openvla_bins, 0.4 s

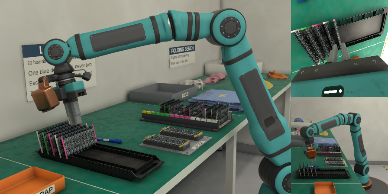R -226 77 1065, 23 97 7, 81 -16 -56, 14. Camera 407, -3 -98 -20

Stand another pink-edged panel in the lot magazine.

131 140 129 128 128 128 31
